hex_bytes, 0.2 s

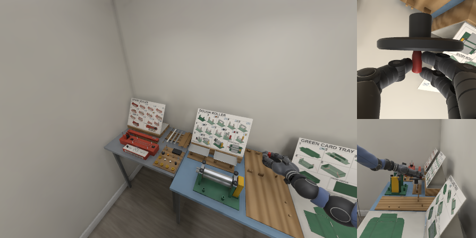R 578 615 500, 15 33 93, -97 23 7, 11, tips 0 -17 176, 15 17 178, -15 16 178. Base. Camera 832, 0 56 83, 100 1 0

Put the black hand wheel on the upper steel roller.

775A4C7BD6DA8A7678FFF800800800800800800800800800800800800
